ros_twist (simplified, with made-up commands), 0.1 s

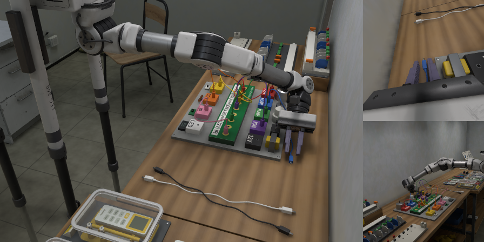R 879 -29 29, 1 -82 -58, -100 -1 0, 22. Base. Camera 799 -908 677, -25 80 -55, 95 30 0

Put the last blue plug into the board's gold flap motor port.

twist: {linear: {x: 0.000, y: -0.003, z: -0.052}, angular: {x: -0.01, y: 0.05, z: -0.01}}
gripper: {position: 0.022}
cmd_vel: {linear: {x: 0.000, y: 0.000}, angular: {z: 0.00}}
